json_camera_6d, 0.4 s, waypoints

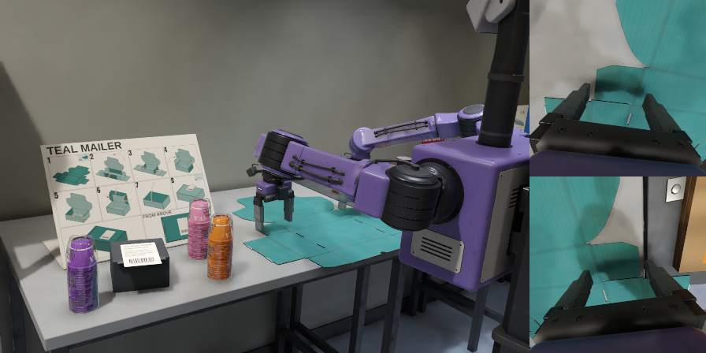R 289 92 1678, -11 97 22, 80 -5 60, 94. L 27 128 1489, 0 95 30, 81 -18 56, 94. Base. Camera 1347, 5 -96 -26
{"right": {"position": [0.289, 0.092, 1.678], "rotation": [-0.596, -0.240, 0.766, 0.796, -0.050, 0.603], "gripper": 0.094}, "left": {"position": [0.027, 0.128, 1.489], "rotation": [-0.592, -0.242, 0.768, 0.806, -0.183, 0.563], "gripper": 0.094}, "base": [0.000, 0.000, 0.000]}

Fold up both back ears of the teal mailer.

{"right": {"position": [0.289, 0.100, 1.680], "rotation": [-0.596, -0.241, 0.766, 0.796, -0.050, 0.603], "gripper": 0.094}, "left": {"position": [0.027, 0.136, 1.493], "rotation": [-0.588, -0.241, 0.772, 0.809, -0.180, 0.560], "gripper": 0.094}, "base": [0.000, 0.000, -0.001]}
